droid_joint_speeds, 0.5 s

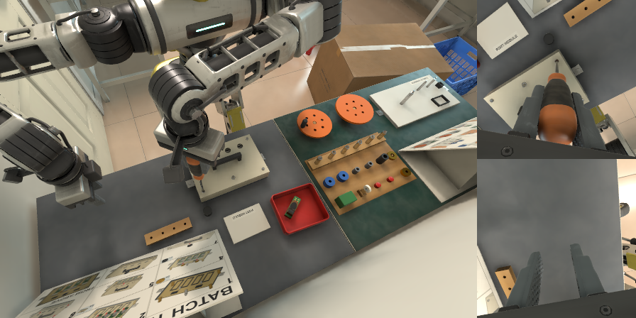R joints 86 97 -84 128 -89 91 -55, 291 -391 912, 0 0 -100, -100 8 0, 32. L joints 112 -17 -96 65 115 -88 30, 375 -163 1004, 0 1 -100, -77 -64 0, 29. Torso joints 359. Base. Camera 606 -212 1451, -40 26 -88, 48 88 5

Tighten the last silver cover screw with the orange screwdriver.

[0.00, 0.00, 0.00, 0.00, 0.00, 0.00, 0.00, 0.71, -0.13, 0.01, 0.16, 0.00, -0.22, -0.12, -2.18, 0.99, 0.001, 0.000, 0.000, 0.000]
